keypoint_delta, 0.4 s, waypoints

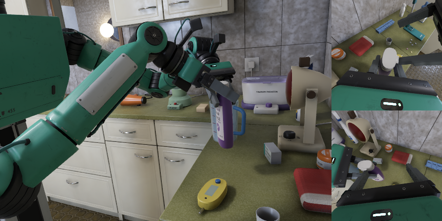R 120 134 575, 77 62 15, 20 -1 -98, 110. L 139 173 633, 15 64 -76, -98 1 -19, 37. Camera 395, -3 28 96, 99 10 0

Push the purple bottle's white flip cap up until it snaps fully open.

R504488501500499499499499499 L500499500536501507463501494
